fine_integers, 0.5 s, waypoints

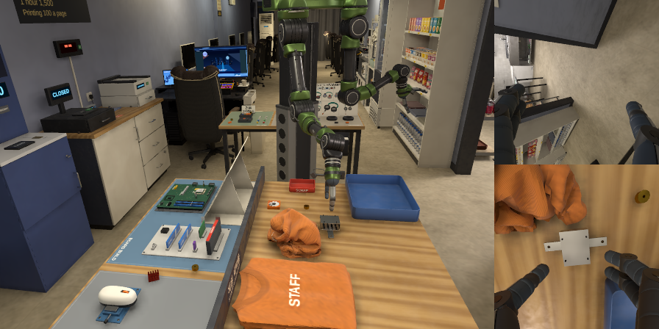R 571 -457 949, -1 0 -100, -73 69 1, 72, tips 0 -45 146, 12 44 147, -12 44 146. L 265 635 1123, 32 71 -62, -25 -57 -78, 126, tips 0 75 145, 12 -74 147, -12 -74 147. Base. Camera 1350 -1370 1624, -76 51 -39, 57 82 -5
57071,-45695,94851,12427,-28748,-124,7219,0,-4509,14551,1151,4417,14661,-1152,4422,14641,26506,63490,112258,-21993,4741,-2318,12610,0,7518,14543,1152,-7409,14653,-1151,-7409,14653,0,0,0

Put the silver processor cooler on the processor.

57181,-45802,85641,12605,-28817,-2,7253,0,-4534,14552,1152,4452,14661,-1151,4456,14642,26502,63462,112275,-21984,4731,-2336,12610,0,7519,14542,1151,-7410,14652,-1152,-7410,14652,4,-1,1
